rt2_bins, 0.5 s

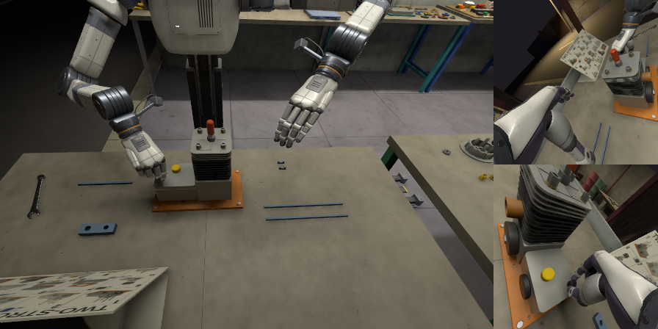R 535 -107 108, 3 2 -100, 77 64 4, 3, tips 15 33 124, 16 57 125, 7 45 62, -10 42 56, -22 42 51. L 546 253 272, 12 -12 -98, -69 70 -17, 96, tips 15 19 119, 21 -112 121, 4 -112 122, -12 -113 118, -28 -111 98. Base. Camera 993 80 626, -69 10 -72, 9 99 5

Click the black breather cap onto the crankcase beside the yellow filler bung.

0 128 128 124 128 127 128 255 128 124 130 127 131 130 128 128 128 128 128 128 128 128 128 128 128 128 128 128 128 0 128 128 128 128 128 128 128 128 128 128 128 128 128 128 128 128 128 128
